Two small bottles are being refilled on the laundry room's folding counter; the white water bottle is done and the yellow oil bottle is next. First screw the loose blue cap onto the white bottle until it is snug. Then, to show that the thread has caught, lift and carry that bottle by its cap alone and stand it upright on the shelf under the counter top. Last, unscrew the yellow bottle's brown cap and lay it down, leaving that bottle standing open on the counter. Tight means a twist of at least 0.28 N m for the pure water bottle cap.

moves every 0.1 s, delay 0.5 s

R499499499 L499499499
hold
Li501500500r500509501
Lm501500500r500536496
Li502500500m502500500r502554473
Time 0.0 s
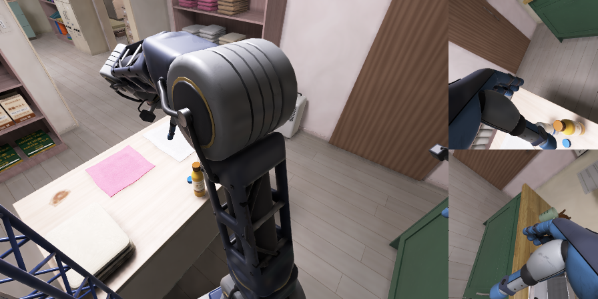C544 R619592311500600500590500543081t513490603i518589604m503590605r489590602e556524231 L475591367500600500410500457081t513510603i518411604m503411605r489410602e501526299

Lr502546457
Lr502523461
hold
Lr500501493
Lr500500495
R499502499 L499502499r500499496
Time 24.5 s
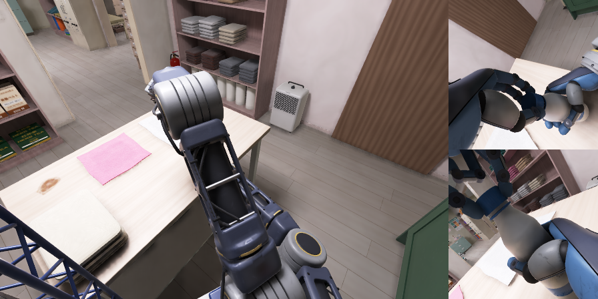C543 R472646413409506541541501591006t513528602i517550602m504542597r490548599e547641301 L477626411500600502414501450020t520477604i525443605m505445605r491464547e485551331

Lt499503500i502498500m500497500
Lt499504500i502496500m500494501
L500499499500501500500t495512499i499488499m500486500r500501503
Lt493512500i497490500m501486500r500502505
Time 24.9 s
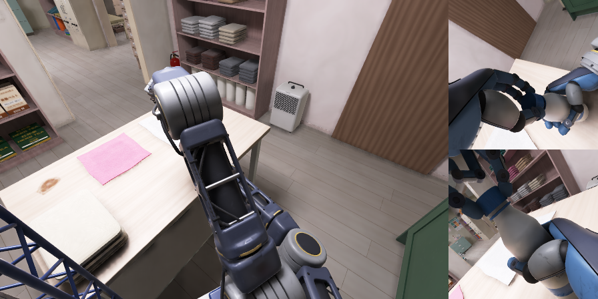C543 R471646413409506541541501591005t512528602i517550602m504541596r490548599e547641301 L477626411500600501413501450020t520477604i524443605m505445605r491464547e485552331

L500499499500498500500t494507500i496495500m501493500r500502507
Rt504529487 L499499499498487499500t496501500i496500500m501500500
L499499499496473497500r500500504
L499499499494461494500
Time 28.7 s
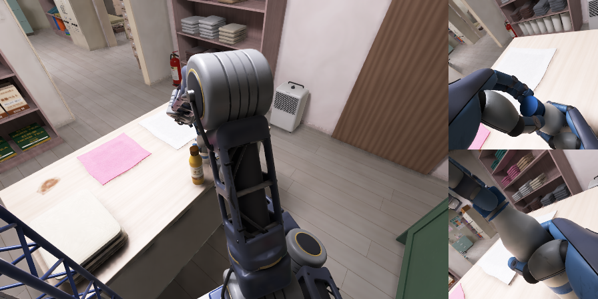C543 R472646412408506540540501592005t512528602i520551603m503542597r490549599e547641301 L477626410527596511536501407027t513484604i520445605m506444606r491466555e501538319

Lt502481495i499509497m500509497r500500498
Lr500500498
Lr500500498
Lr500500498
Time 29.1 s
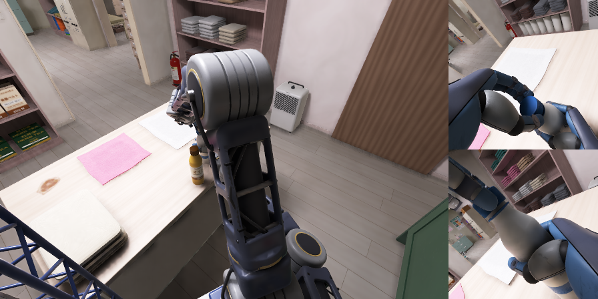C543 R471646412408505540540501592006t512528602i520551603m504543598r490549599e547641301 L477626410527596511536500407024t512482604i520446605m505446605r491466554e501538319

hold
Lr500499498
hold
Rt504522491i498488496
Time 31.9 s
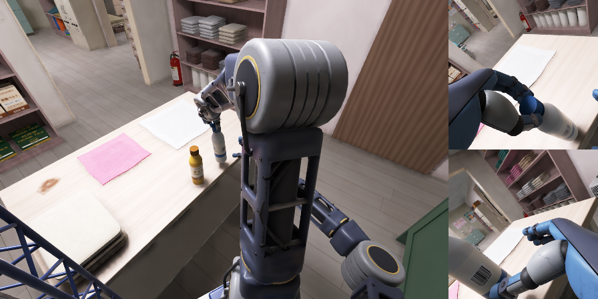C543 R514644404404502527527502596081t513490603i518588605m503589605r489590602e586638293 L494617402523596515553500415022t512481604i520446605m505446605r491464547e517531307

R515500496501492499500 L522523477499485500500
R517500495501490498500 L518531473499482501500
R516500493501489498500 L510538471500481501500
R515499492501489498500 L501543471500481500500
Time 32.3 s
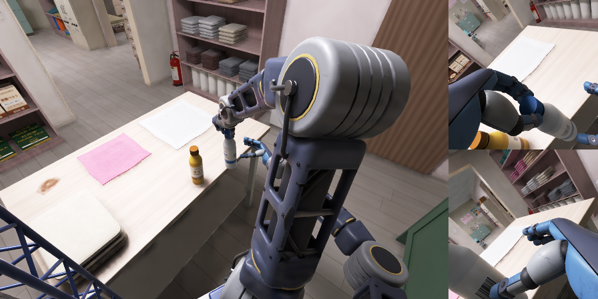C543 R520644404402502520520503598081t513490603i518588605m503589605r489590602e587638292 L505620396520597516564500423022t512481604i520446605m505446605r491464547e530530303

R513499492501489498500 L494546472499481500500
R510498493501491498500 L489546473499482500500
R505498495 L486546474500483500500
L483545475500484500500
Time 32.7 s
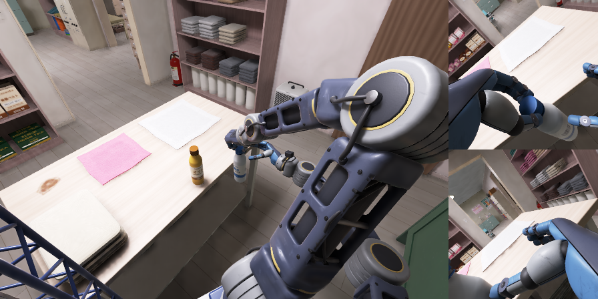C543 R527645402400504507507501600081t513490603i518588605m503589605r489590602e587636293 L514632386515597520580500440022t512481604i520446605m505446605r491464547e551536301

L481545477499485500500
L479544478499485500500
L478544478500485500500
L477544478500486500500
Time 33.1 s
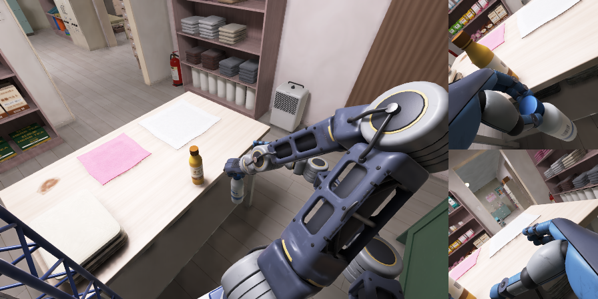C543 R532645399400506493493500600081t513490603i518588604m503589605r489590602e583633295 L510653374509597523594500465022t512481604i520446605m505446605r491464547e566547309

L476544479500486500500
L475544481500486500500
R500499499 L475544482500486499500
L475544482500487499500e473545534
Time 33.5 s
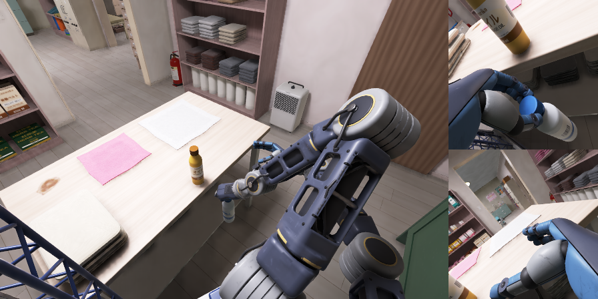C543 R532645398400506493493500600081t513490603i518588604m503589605r489590602e583633295 L502673364503597524599500488022t512481604i520446605m505446605r491464547e566559326

L475545484500488500500
L475545487500488500500
L475545489500488500500
L475546493500490500500
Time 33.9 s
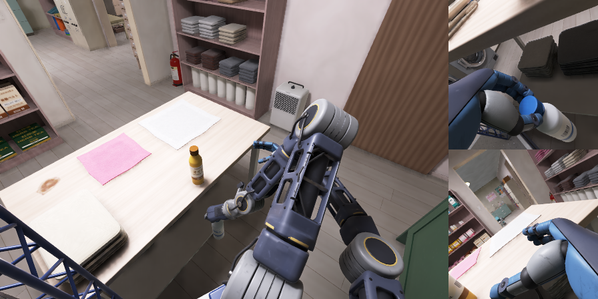C543 R532645398400506493493500600081t513490603i518588604m503589605r489590602e583633295 L491694356497597524600500510022t512481604i520446605m505446605r491464547e556575346

L474546499500492500500
L475544508500495500500
L477539520
L481531533500504500500
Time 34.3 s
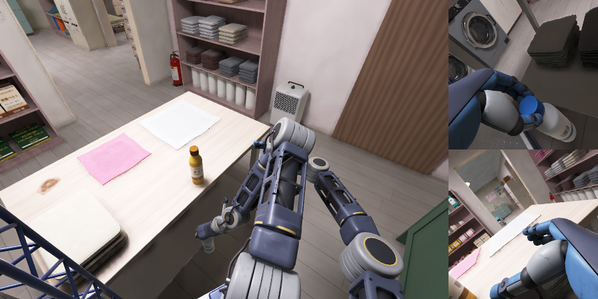C543 R533645398400506493493500600081t513490603i518588604m503589605r489590602e583633295 L480715349493597523596500529022t512481604i520446605m505446605r491464547e544596359

L488520545501510500500
L493512550501514500500
L496509549500515500500
L497509545500513500500
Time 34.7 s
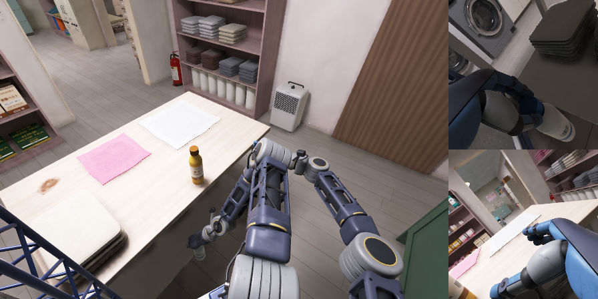C543 R533645398400506493493500600081t513490603i518588604m503589605r489590602e583633295 L469736351491597521592500539022t512481604i520446605m505446605r491464547e535618364

L497510538501511500500
L497511528501509500500
L498512518500505500500
L499510509500503500500
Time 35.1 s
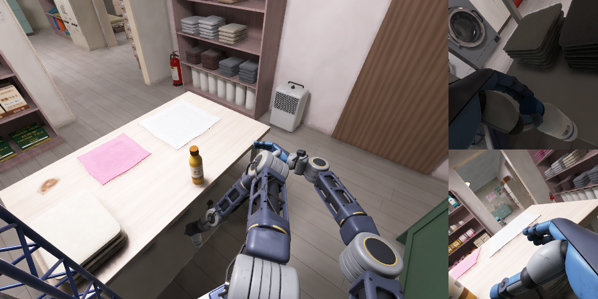C543 R533645398400506493493500600081t513490603i518588604m503589605r489590602e583633295 L464745371494597523597500524022t512481604i520446605m505446605r491464547e535631362

L500505503
hold
hold
hold
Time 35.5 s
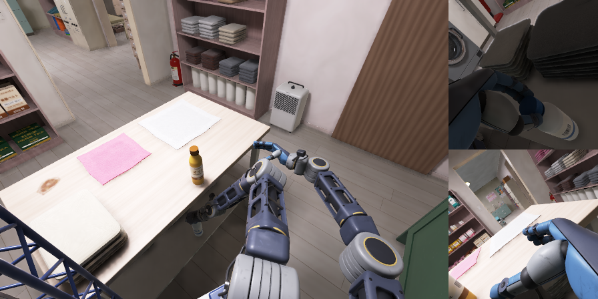C543 R533645398400506493493500600081t513490603i518588604m503589605r489590602e583633295 L463750386498597524600500508022t512481604i520446605m505446605r491464547e534638361

hold
hold
hold
hold
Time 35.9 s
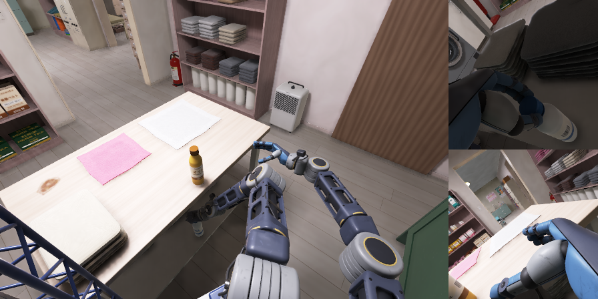C543 R533645398400506493493500600081t513490603i518588604m503589605r489590602e583633295 L463753388498597523600500507022t512481604i520446605m505446605r491464547e534643360

hold
hold
hold
hold
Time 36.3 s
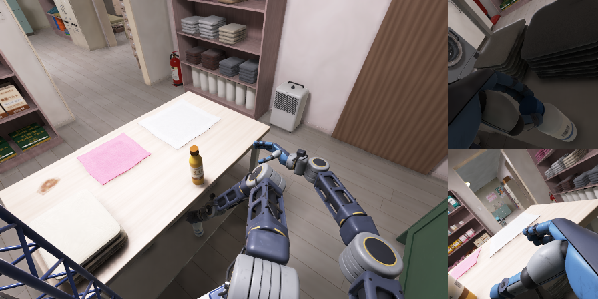C543 R533645398400506493493500600081t513490603i518588604m503589605r489590602e583633295 L463753388498597523600500507022t512481604i520446605m505446605r491464547e534642360

hold
hold
hold
hold
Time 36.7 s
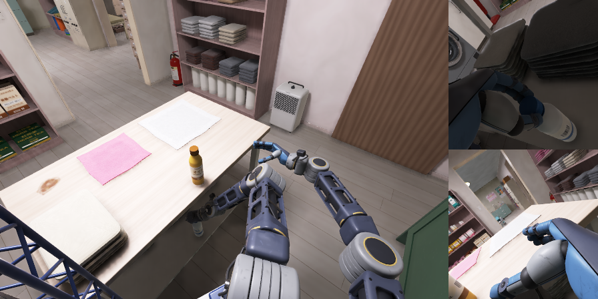C543 R533645398400506493493500600081t513490603i518588604m503589605r489590602e583633295 L463753388498597523600500507022t512481604i520446605m505446605r491464547e534642360

hold
hold
hold
hold
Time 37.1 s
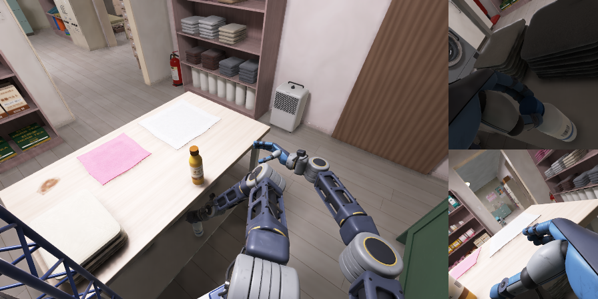C543 R533645398400506493493500600081t513490603i518588604m503589605r489590602e583633295 L463753388498597523600500507022t512481604i520446605m505446605r491464547e534642360

hold
hold
hold
hold
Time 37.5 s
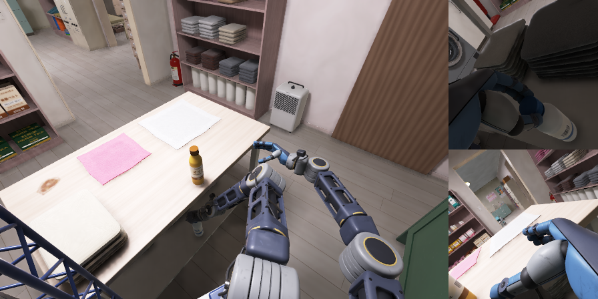C543 R533645398400506493493500600081t513490603i518588604m503589605r489590602e583633295 L463753388498597523600500507022t512481604i520446605m505446605r491464547e534642360

hold
hold
hold
hold
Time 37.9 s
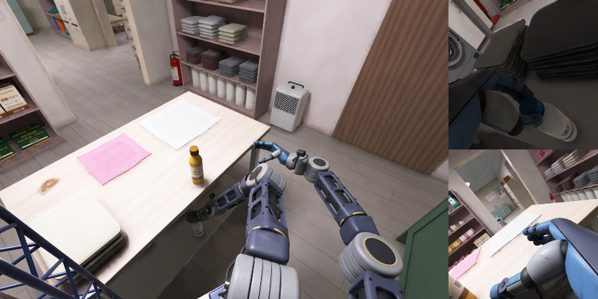C543 R533645398400506493493500600081t513490603i518588604m503589605r489590602e583633295 L463753388498597523600500507022t512481604i520446605m505446605r491464547e534642360

hold
hold
hold
L500499500
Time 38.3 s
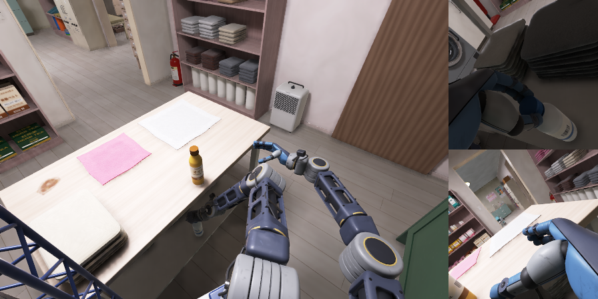C543 R533645398400506493493500600081t513490603i518588604m503589605r489590602e583633295 L463753388498597523600500507022t512481604i520446605m505446605r491464547e534642360

L500502500
L500504499
L500504499
L500504499
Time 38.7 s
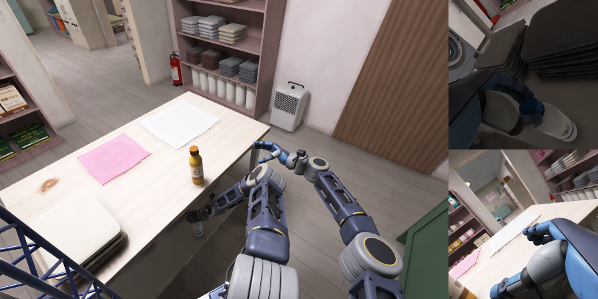C543 R533645398400506493493500600081t513490603i518588604m503589605r489590602e583633295 L463753388498597523600500507022t512481604i520446605m505446605r491464547e534642360

L499504499
L499503500
L499503500
L500504499
